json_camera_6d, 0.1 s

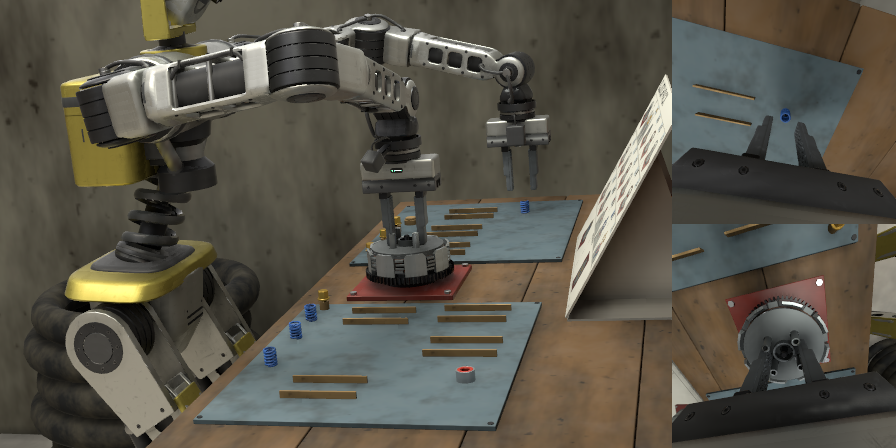R 107 19 1690, 10 97 22, -96 3 29, 36. L 342 -75 2061, 10 97 22, 95 -3 -30, 32. Base. Camera 471, -10 -97 -22
{"right": {"position": [0.107, 0.019, 1.690], "rotation": [-0.278, 0.241, -0.930, -0.955, 0.034, 0.294], "gripper": 0.036}, "left": {"position": [0.342, -0.075, 2.061], "rotation": [0.283, -0.239, 0.929, 0.954, -0.034, -0.299], "gripper": 0.032}, "base": [0.000, 0.000, 0.000]}

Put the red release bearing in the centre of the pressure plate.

{"right": {"position": [0.106, 0.017, 1.689], "rotation": [-0.277, 0.242, -0.930, -0.955, 0.035, 0.294], "gripper": 0.042}, "left": {"position": [0.342, -0.075, 2.061], "rotation": [0.284, -0.239, 0.929, 0.954, -0.033, -0.299], "gripper": 0.032}, "base": [0.000, 0.000, 0.000]}
